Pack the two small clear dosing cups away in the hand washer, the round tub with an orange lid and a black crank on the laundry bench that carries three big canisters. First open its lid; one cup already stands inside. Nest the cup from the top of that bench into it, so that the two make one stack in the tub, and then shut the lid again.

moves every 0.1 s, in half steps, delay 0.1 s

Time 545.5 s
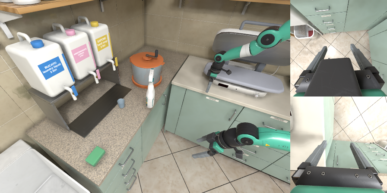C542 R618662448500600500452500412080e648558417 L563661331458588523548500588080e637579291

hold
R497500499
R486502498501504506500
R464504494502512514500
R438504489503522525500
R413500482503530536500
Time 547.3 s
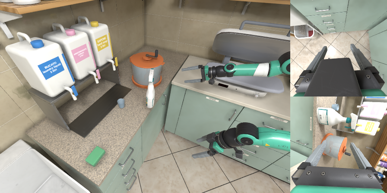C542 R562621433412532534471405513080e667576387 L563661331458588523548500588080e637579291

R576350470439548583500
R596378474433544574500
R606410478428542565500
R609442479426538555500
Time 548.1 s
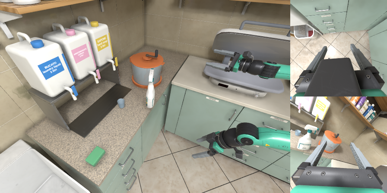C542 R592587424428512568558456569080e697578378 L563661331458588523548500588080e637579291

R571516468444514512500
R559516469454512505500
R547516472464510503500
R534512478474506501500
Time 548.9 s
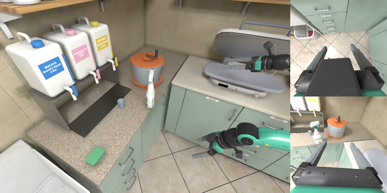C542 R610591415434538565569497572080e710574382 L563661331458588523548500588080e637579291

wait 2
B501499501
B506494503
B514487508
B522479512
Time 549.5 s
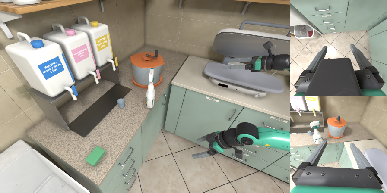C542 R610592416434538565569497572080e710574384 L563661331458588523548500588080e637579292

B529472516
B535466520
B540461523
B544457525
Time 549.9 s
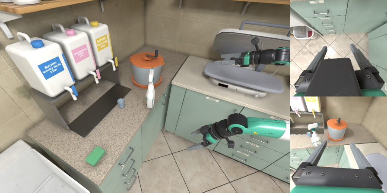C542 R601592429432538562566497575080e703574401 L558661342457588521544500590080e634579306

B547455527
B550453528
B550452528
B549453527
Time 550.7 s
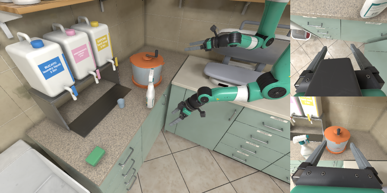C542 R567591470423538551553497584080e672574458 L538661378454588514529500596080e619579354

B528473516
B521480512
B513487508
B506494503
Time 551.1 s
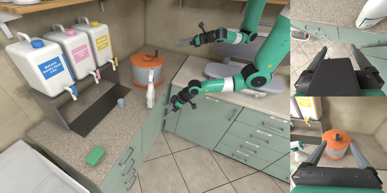C542 R555591482420538547549497587080e661574475 L531661389453588512524500597080e612579368

hold
hold
hold
hold
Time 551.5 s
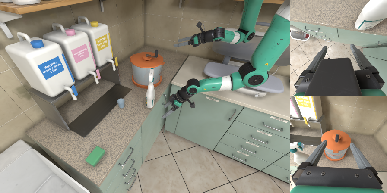C542 R554591483420538546549497587080e659574477 L530661390453588511524500597080e612579370

E499501
E484507
E455520
E421536
E394549
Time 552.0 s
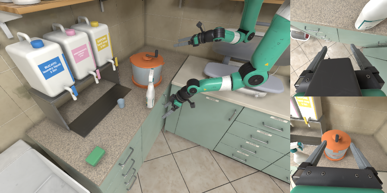C542 R554591483420538546549497587080e659574477 L530661390453588511524500597080e612579370

E384554
E392549
E420537
hold
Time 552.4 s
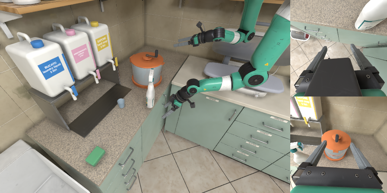C542 R554591483420538546549497587080e659574477 L530661390453588511524500597080e612579370

hold
hold
hold
hold
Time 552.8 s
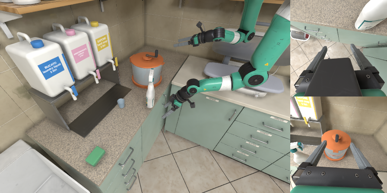C542 R554591483420538546549497587080e659574477 L530661390453588511524500597080e612579370

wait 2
R500502500 L500502500
R500510500e500510500 L500510500e500510500
R500524500e500524500 L500524500e500524500
R500540500e500540500 L500540500e500540500
R500552500e500548500 L500552500e497548500
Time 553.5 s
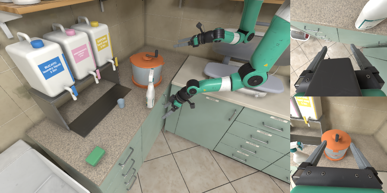C542 R554593483420538546549497587080e659576477 L530663390453588511524500597080e612580370

R500560500e501550501 L500560500e496550502
R500558500e501550501 L500558500e496550502
R500556500e500550500 L500556500e497550500
R500552500e500550500 L500552500e500550500
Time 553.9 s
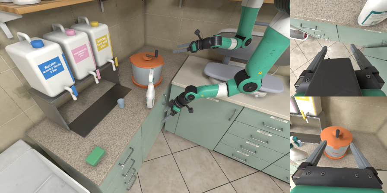C542 R554603483420538546549497587080e659584477 L530673390453588511524500597080e611589370

R500548500e500550500 L500548500e501550499
R500548500e500550500 L500548500e501550499
R500548500e500550500 L500548500e501550499
R500552500e500550500 L500552500e500550500
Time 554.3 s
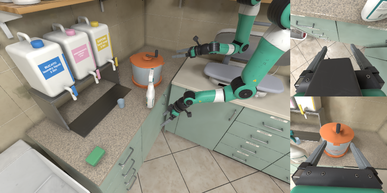C542 R554612483420538546549497587080e659593477 L530682390453588511524500597080e611598370

R500550500e500550500 L500550500e500550500
R500550500e500550500 L500550500e500550500
R500548500e500550500 L500548500e501550499
R500550500e500550500 L501550499e501550499
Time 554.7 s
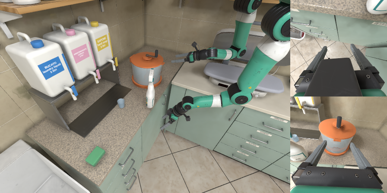C542 R554621483420538546549497587080e659602477 L530691390453588511524500597080e611607370

R500544500e500550500 L500546500e503550500
R500534500e499550499 L500536500e507548498
R500520500e499534499 L500520500e507532498
hold
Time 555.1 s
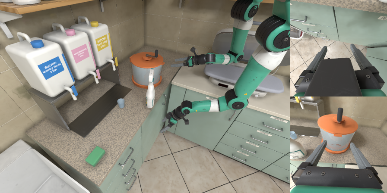C542 R554629483420538546549497587080e659611477 L530699390453588511524500597080e611616370

hold
hold
R494504503500500503496
R486506506502500507500
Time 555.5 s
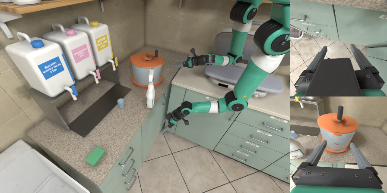C542 R554630483420538546549497587080e659613477 L530700390453588511524500597080e612618370

R472510513503498511495
R460514518505498515495
R446518527507498517500
R441520530505498515495
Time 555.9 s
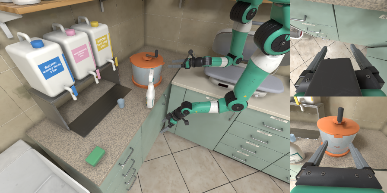C542 R549632486417531546548499588071e658614475 L530700390453588511524500597080e612618370

R443518530503498511500
R453514525503500508495
R464512519
R472508516500500503497
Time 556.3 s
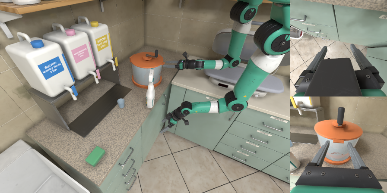C542 R539635491415524547548500588061e653616470 L530700390453588511524500597080e612618370

R483504509
hold
hold
R500502500500500500495
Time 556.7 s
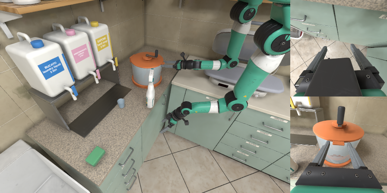C542 R536636493415524546548500588058e649617468 L530700390453588511524500597080e612618370

hold
R500500500500500500495
hold
R500500500500500500495
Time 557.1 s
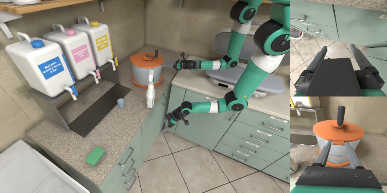C542 R536636493415524546548500588048e649617468 L530700390453588511524500597080e612618370

hold
R500500500500500500495
hold
R500500500500500500495
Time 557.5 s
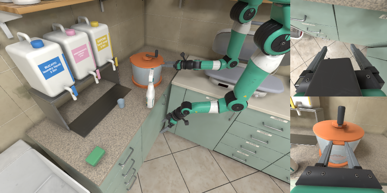C542 R536636492415524546548500588040e649617468 L530700390453588511524500597080e612618370

hold
R500498500
R500486500
R499470501501500501500
R497444503502500504500
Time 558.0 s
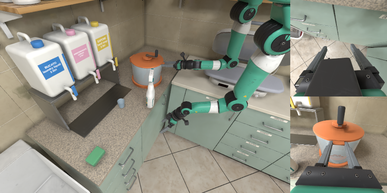C542 R536636492415524546548500588040e649617468 L530700390453588511524500597080e612618370

R493420505505500507500
R485398508505500510500
R477384514505500510500
R467380519505500510500
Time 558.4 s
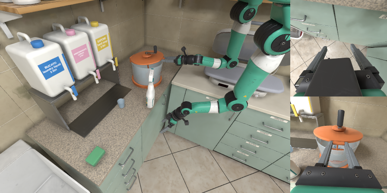C542 R535624493414522547548500588040e648617468 L530700390453588511524500597080e612618370

R460380523505500510500
R452386527506500511500
R445390531506500511500
R437396534506500511500
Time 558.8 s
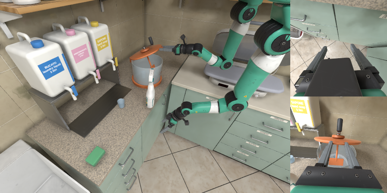C542 R529603496413516547548500588040e638618467 L530700390453588511524500597080e612618370

R430400539505500510500
R424408542505500510500
R419414545505500510500
R415424547505500510500
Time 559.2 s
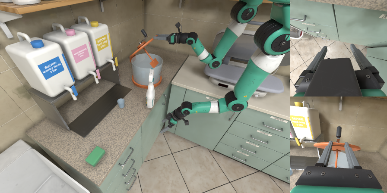C542 R517585503413511547548500588040e618616469 L530700390453588511524500597080e612618370

R409430550506500511500
R406438553506502511500
R402448554505500510500
R401456556505502510500
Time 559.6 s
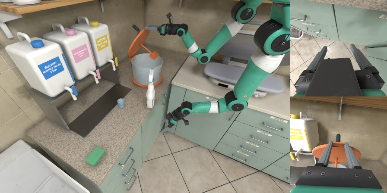C542 R501572511412505547547500588040e600609473 L530700390453588511524500597080e612618370

R398464556505502510500
R398474556505500510500
R401482556506500508500
R409490550505500507500
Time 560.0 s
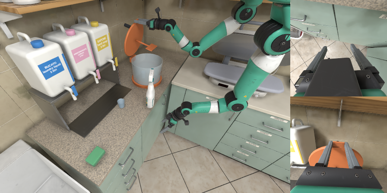C542 R483565521412499548548500588040e587599479 L530700390453588511524500597080e612618370

R422496545503500506500
R439500534503500506500
R453502525503500506500
R468502517
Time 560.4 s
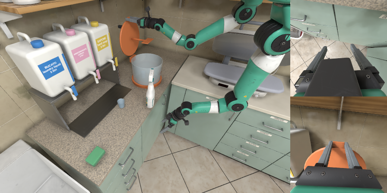C542 R468564530412496548548500588040e577588484 L530700390453588511524500597080e612618370

R475500513
R486500506
hold
hold
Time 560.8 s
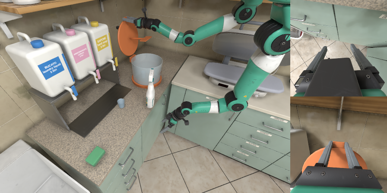C542 R464565532412494548548500588040e574584485 L530700390453588511524500597080e612618370

hold
R499498501500500503516
hold
hold
R500500500501500501500
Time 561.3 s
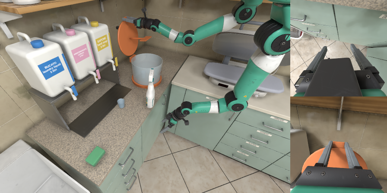C542 R463565532412494548548500588047e574583485 L530700390453588511524500597080e612618370

hold
hold
R504502498
R511502494
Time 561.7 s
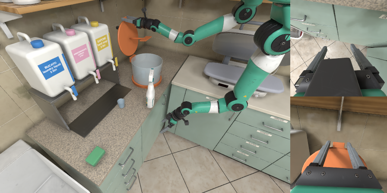C542 R463564532412493548548500588056e574584485 L530700390453588511524500597080e612618370

R525506485499500499504
R540506471498502496500
R559512456495502493506
R575516441495504490500
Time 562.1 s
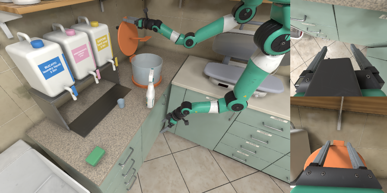C542 R467565530413494548548500588058e577588484 L530700390453588511524500597080e612618370

R587522430492504488500
R594524423492506485500
R597526420491506483504
R596528417491506483500
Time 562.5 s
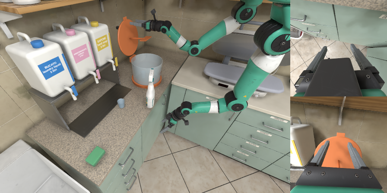C542 R482569518413502550550500587062e586599477 L530700390453588511524500597080e612618370

R592526422489506485500
R584524428489506485500
R568520440491506486500
R550516456494504489500
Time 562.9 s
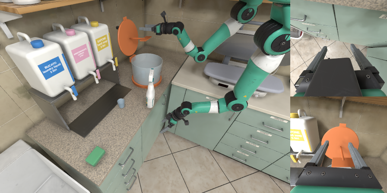C542 R498573504416513552553500585066e595606469 L530700390453588511524500597080e612618370

R531510472
R515504487
R504502496499502499500
hold
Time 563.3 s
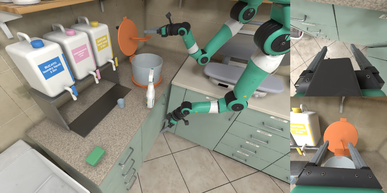C542 R505575498417518553554500584066e597608466 L530700390453588511524500597080e612618370

R500500500
hold
B501503500
B503510501
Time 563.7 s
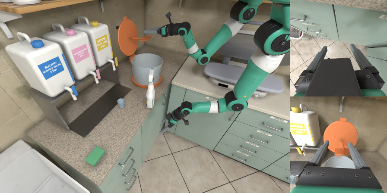C542 R505575498418519554555500584066e597608465 L530700390453588511524500597080e612618370

B507520502
B511531503
B515541504
B518549505
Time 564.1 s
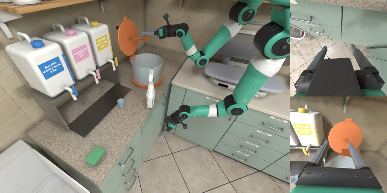C542 R499575489417519553554500584066e593608459 L525700381453588511523500597080e608618363

B520555505
B522560505
B523563506
B523564506
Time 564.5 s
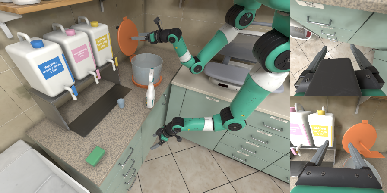C542 R484575466417519552553500585066e579608438 L511700358453588510521500598080e595618343

B523563506
L501500501 B522560506
B520555506
B517549505
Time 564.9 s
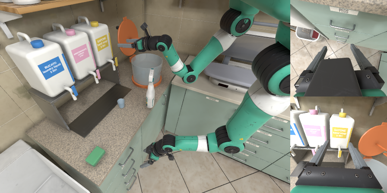C542 R468575439416519550551500586066e563608413 L497700332453588509520500598080e581618319

B515541504
B512531503
B508521502
B503510501
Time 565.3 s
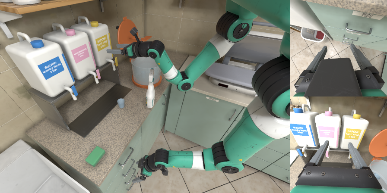C542 R458575423415519549550500586066e552608397 L488700316453588509519500598080e571618302

hold
hold
hold
hold
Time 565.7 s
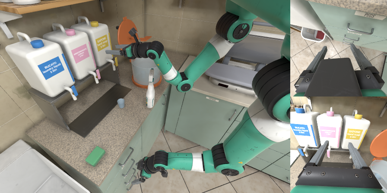C542 R457575422415519549550500586066e551608394 L488700315453588509518500598080e570618300

hold
R500514500497500497500
R500530500496502493500
R503556500493502487500
